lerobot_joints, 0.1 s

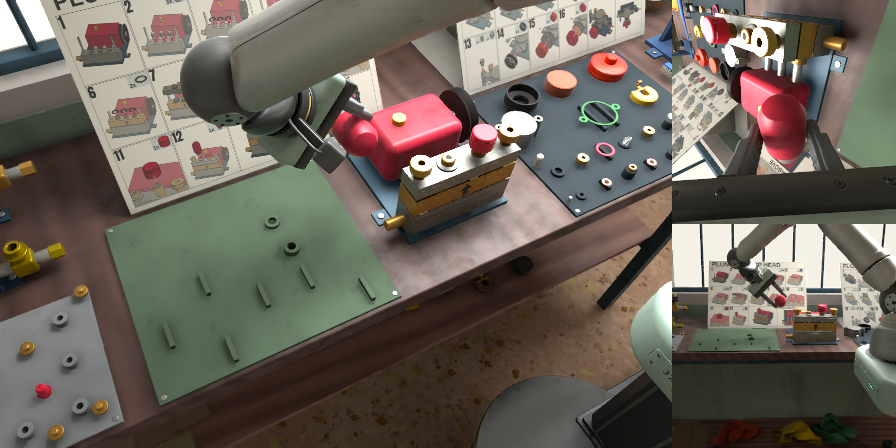R joints 41 43 0 84 -35 85 49, 341 -428 145, -69 -17 -71, 68 18 -71, 43. Torso joints 531. Camera 587 5 621, -28 -53 -80, -89 45 1
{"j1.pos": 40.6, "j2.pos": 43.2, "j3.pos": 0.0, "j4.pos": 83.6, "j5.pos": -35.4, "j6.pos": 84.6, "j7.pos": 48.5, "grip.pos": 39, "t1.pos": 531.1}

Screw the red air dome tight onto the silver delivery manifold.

{"j1.pos": 41.5, "j2.pos": 40.5, "j3.pos": 2.7, "j4.pos": 87.9, "j5.pos": -39.4, "j6.pos": 88.1, "j7.pos": 29.7, "grip.pos": 31, "t1.pos": 531.2}
